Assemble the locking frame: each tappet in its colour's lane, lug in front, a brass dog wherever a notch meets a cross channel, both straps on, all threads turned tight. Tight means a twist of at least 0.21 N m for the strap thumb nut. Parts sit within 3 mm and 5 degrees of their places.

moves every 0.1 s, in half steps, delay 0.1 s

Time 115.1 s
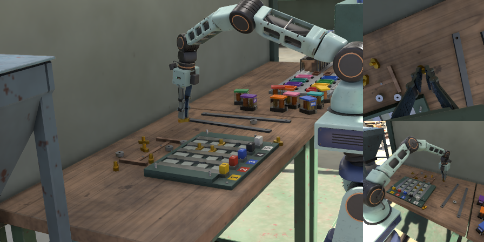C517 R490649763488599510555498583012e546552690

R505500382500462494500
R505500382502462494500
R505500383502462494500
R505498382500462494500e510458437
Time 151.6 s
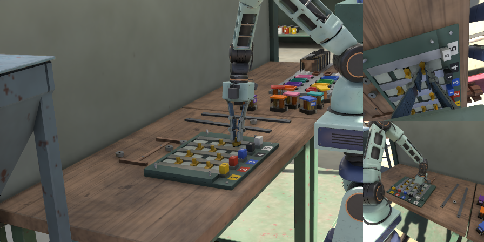C517 R535655702492599487587500450012e556520655

R498514498504500498510e487512489
hold
hold
R500500500
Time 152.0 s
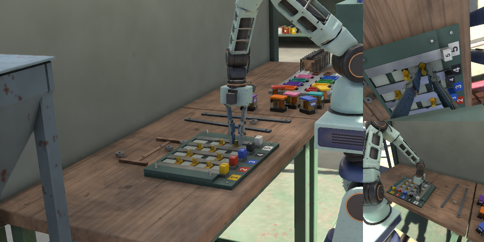C517 R535657702496600493587500450022e554522650

hold
hold
hold
R500482506
R503468518500498500500
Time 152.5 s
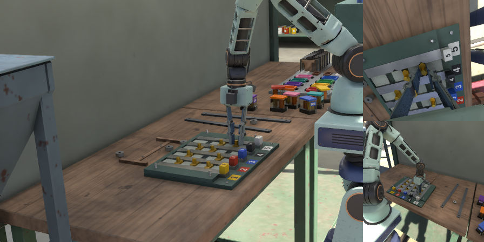C517 R535657702496600493587500450022e554522650

R509470550500486500500
R515480585502474500515
R518490609502458498500
R521498617502446498500e487528579
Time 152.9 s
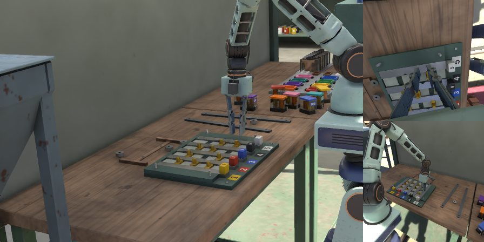C517 R537651716497600494593500463026e556521656

R521502617504442500500e491530581
R523500619504440500500e501528582
R523500619504440502500e507530582
R521500619504440502500
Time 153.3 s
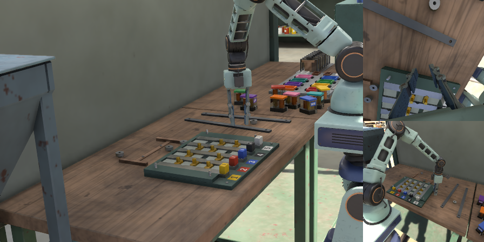C517 R542651742501600495600499507037e554527674

R521500619504440502500
R521500617504440502500
R521500619506440504500
R521500617506440504500
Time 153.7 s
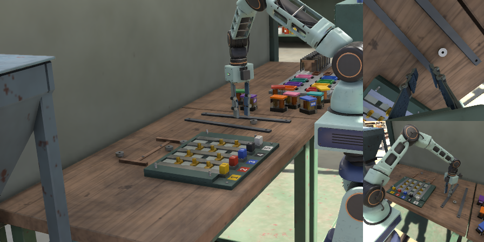C517 R547651768502600497586500552037e558535693

R521500613504442504500
R519502611504446504500
R517512593504460502500
R512524569502474502500e521562549
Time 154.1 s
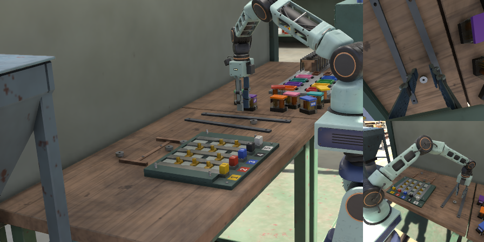C517 R552652793501600500557500582037e566546711

R504528542502486502500
R501528518
R500516504
hold
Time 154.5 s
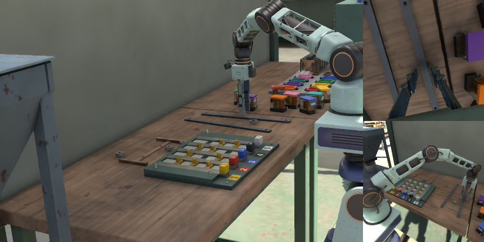C517 R553658800501600500550500587037e570557719

hold
hold
hold
R500514500
R500528500500500500495
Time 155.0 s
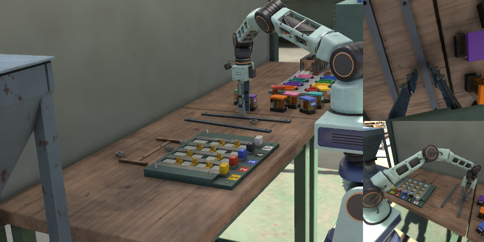C517 R553658800500600501550499587037e569557719

R500530500
R500522500
R500512500
hold
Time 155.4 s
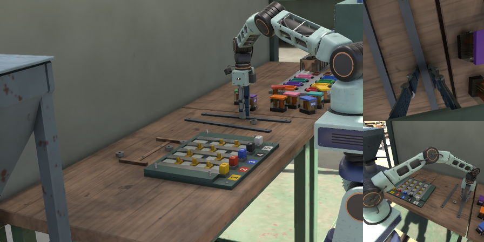C517 R553663800501600500550499587032e569560720

hold
R500500500500500500468
hold
hold
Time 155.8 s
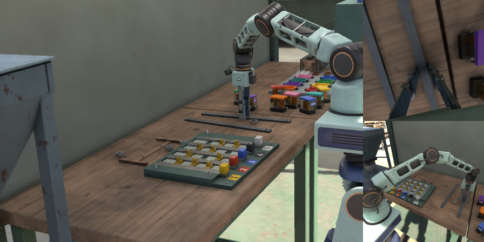C517 R553664800501600501550499587030e569560720

hold
hold
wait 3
R500482500
R498460498
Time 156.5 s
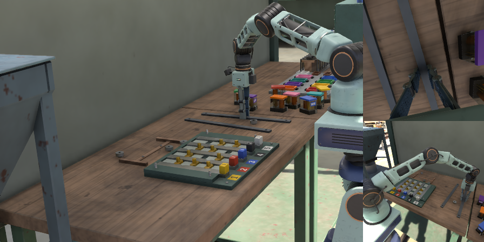C517 R553664800501600500550499587023e569560720

R495432490502502500500
R494416474502506500500
R491432446500514500500
R485458423498522500500
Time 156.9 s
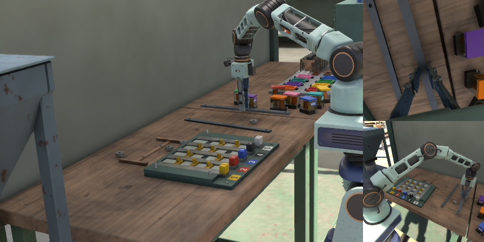C517 R552652798501600501552499585023e569551716

R481482411498530500500e468442432
R481490407498534500500
R482496405498534498500
R482496405498532498500
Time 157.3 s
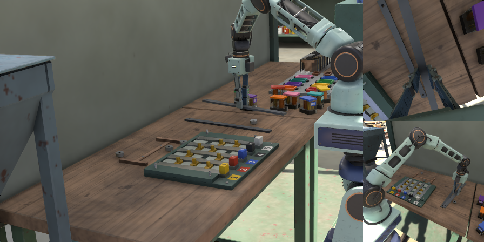C517 R548647779500600501569499572023e563537701

R481496407498532498500
R481496407498534500500
R483496407498534500500
R482496405498532500500e488474431
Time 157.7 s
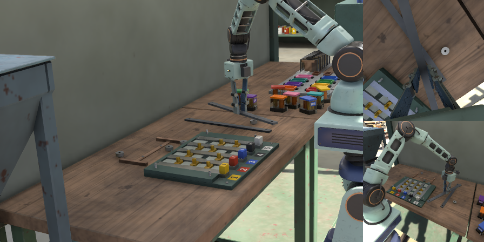C517 R544647756500600501588499548023e559526682

R482496405498532498500
R481498407498532498500
R481496407498534500500
R483496409500534500500
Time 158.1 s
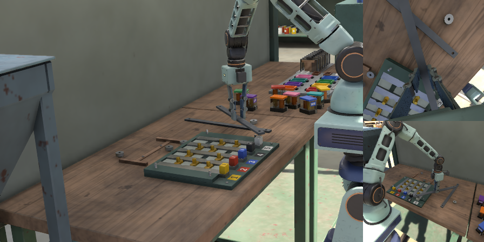C517 R540647738500600501596499527023e558522670

R483496407498532500500
R483496407498532500500e502488432
R483498407498534500500e504492430
R482498405498534500500
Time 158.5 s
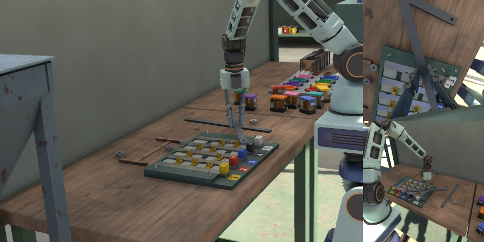C517 R536646717500600501600500500023e559518655

R482496405498532498500
R483496409500532500500
R481498407500532500500
R483498409498528500500
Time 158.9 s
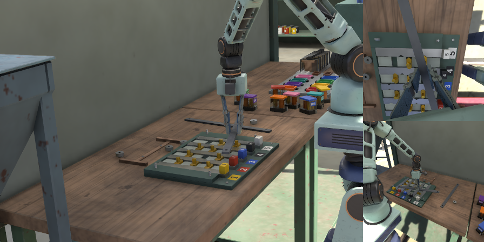C517 R532647697500600501596500474023e562516639

R485500419498520500500
R486502431498514500500e511504455
R491506452
R494510472
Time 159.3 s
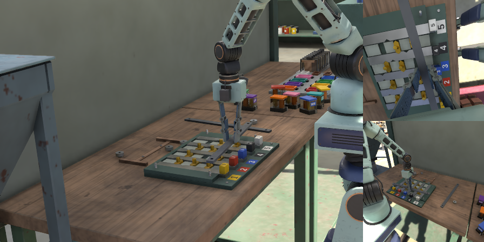C517 R528647678500600501590500457023e565516627

R497512488
R500512496
R500508500
R500504502
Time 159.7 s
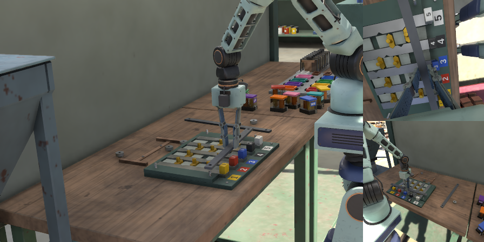C517 R528650675500600501590500457023e564517625

R500502502
R500500500
hold
R500496500500502500500
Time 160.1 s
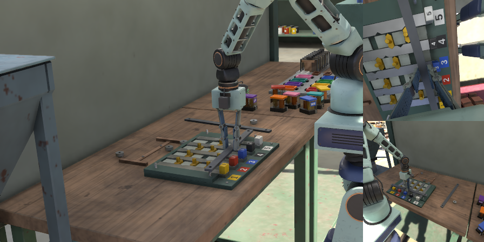C517 R527652675500600501590500457023e563518625

hold
hold
R500498500
R500500500502500502500
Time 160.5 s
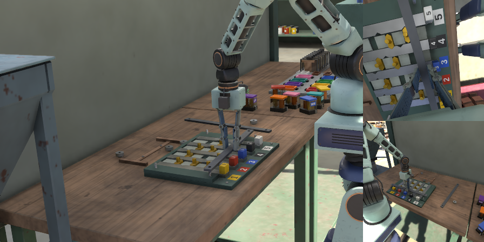C517 R527652675500600500590500456023e563518625

R500506500
R500512498
R500516500
R500514500
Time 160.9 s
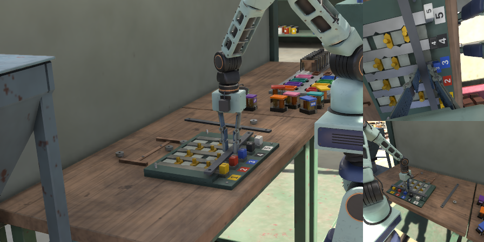C517 R527654675500600501590501456023e562519625

R500508500
R500506500
hold
hold
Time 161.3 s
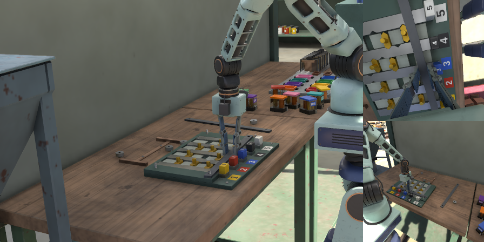C517 R527657675500600501590501456024e560520626

hold
R500500500500500500510
R500500500500500500504
R504500508
R513502521
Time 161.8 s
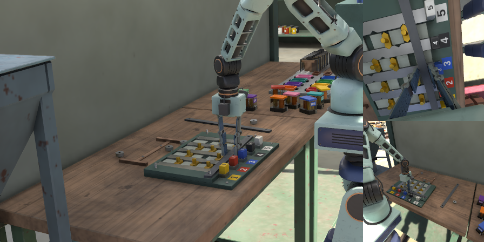C517 R527657675500600501590501456029e560520626

R516500533
R516500537
R514500527
hold
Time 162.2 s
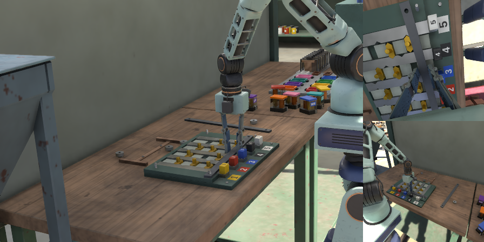C517 R531657682500600501590501456028e559520631

hold
R500500500500500500473
hold
hold
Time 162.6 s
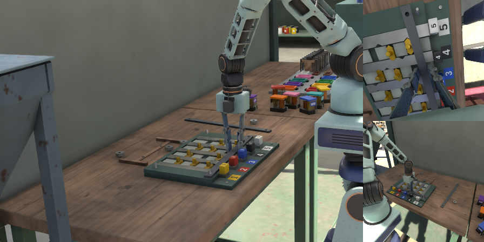C517 R531657683500600501590501456024e559520632

hold
hold
R500494500504500498500
R500488498506500498500
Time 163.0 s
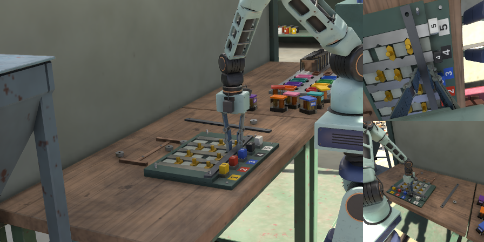C517 R531657683500600501590501456023e558520632

R500482498508500498500
R500482498508502496500
R500488498
R502494498502502500500
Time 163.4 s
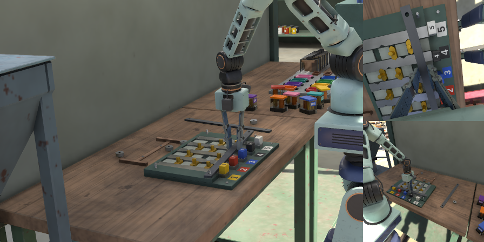C517 R531654682502600506590500456023e560520627

R508496496502506500500
R512496493500508500500
R514498493500508500500
R512498495500508500500
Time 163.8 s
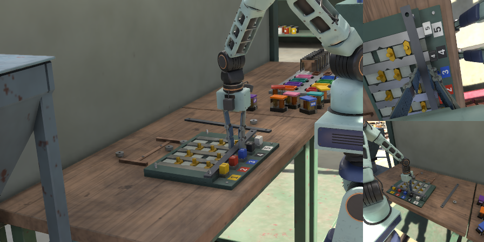C517 R533654681503600506587501452023e562519625

hold
R502494498
hold
hold
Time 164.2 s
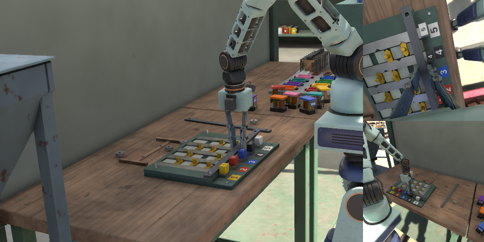C517 R534654680503600507587501450023e562519625

R500498500
R500500500498500502500
R500502500
R502504502496500504500e494502508
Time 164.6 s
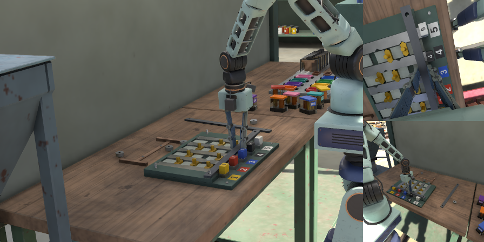C517 R534654680502600506587501450023e562519625

R502506502e495502512
R500506500496500502500
R500506500496500502500
R500506502496500502500
